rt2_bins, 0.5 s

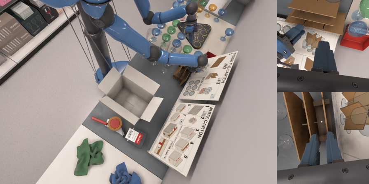R 695 -80 190, 10 30 -95, 95 -31 0, 18. L 622 75 318, 42 -34 -84, 41 90 -16, 0. Base. Camera 330 -697 1105, 0 33 -94, 97 23 7

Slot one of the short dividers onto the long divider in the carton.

0 133 126 95 126 129 126 206 128 128 128 128 128 128 253 128 128 128
